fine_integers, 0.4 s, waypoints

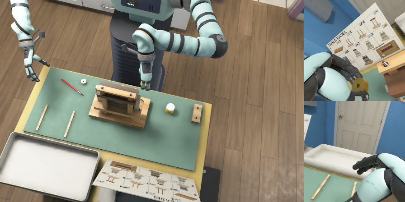R 493 -352 220, 19 59 -79, 98 -15 13, 79, tips 13 -7 104, 20 85 105, 5 85 105. L 501 109 352, -1 1 -100, -92 -39 1, 20, tips 13 -21 104, 20 -54 105, 5 -54 106. Base. Camera 999 161 1312, -41 -1 -91, -21 97 9
49324,-35220,22025,-20011,-18024,-8038,7923,1257,-682,10438,2007,8508,10521,536,8495,10510,50076,10893,35170,-26128,17409,229,2033,1267,-2094,10448,2021,-5391,10529,502,-5383,10552,0,0,0

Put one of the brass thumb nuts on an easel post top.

49336,-35258,22059,-20009,-18029,-8039,7982,1261,-683,10450,2013,8513,10519,529,8590,10503,54082,6797,35212,-27783,14449,165,566,1403,-3704,10026,1896,-4667,10327,535,-4546,10275,2,0,-2
